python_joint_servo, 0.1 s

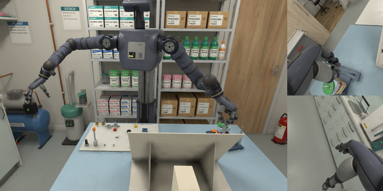R joints -3 87 -18 101 -131 43 -123, 474 -542 185, 0 0 -100, 91 -42 0, 96, tips 15 -12 123, 21 106 124, 4 106 125, -13 107 122, -28 104 102. L joints -12 39 25 112 7 -97 64, 365 581 179, 0 3 -100, -20 -98 -3, 8, tips 14 -35 124, 23 -54 125, 6 -61 125, -10 -43 56, -22 -42 51. Torso joints 920. Base. Camera 1217 436 615, -88 -30 -37, -33 94 1
right.servo_j([-0.060, 1.510, -0.323, 1.759, -2.281, 0.754, -2.151])
right.gripper.move(0.096)
right.move_thumb(0.015, -0.012, 0.123)
right.move_index(0.021, 0.106, 0.124)
right.move_middle(0.004, 0.106, 0.125)
right.move_ring(-0.013, 0.107, 0.122)
right.move_little(-0.028, 0.104, 0.102)
left.servo_j([-0.205, 0.687, 0.443, 1.955, 0.119, -1.697, 1.126])
left.gripper.move(0.008)
left.move_thumb(0.014, -0.035, 0.124)
left.move_index(0.023, -0.054, 0.125)
left.move_middle(0.006, -0.061, 0.125)
left.move_ring(-0.010, -0.043, 0.056)
left.move_little(-0.022, -0.042, 0.051)
torso.move(0.920)
base.move(0.000, 0.000, 0.000)

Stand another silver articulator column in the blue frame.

right.servo_j([-0.062, 1.513, -0.323, 1.759, -2.280, 0.751, -2.149])
left.servo_j([-0.223, 0.648, 0.414, 1.906, 0.079, -1.615, 1.146])
left.gripper.move(0.000)
left.move_thumb(0.014, -0.045, 0.121)
left.move_index(0.023, -0.054, 0.124)
left.move_middle(0.006, -0.052, 0.121)
left.move_little(-0.021, -0.041, 0.052)
